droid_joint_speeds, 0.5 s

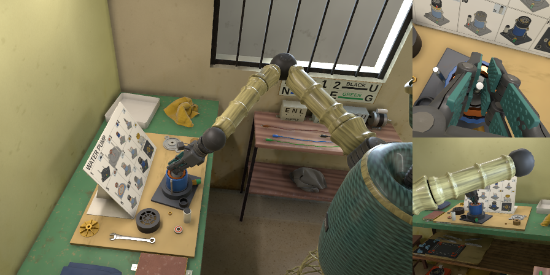R joints 110 48 66 121 56 62 79, 769 -153 157, 65 6 -76, 10 -100 1, 11. Torso joints 628. Base. Camera 474 679 1065, 16 -75 -65, -97 -24 5

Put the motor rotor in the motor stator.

[0.04, 0.01, 0.01, 0.03, 0.01, 0.03, 0.00, 0.80, 0.001, 0.000, 0.000, 0.000]
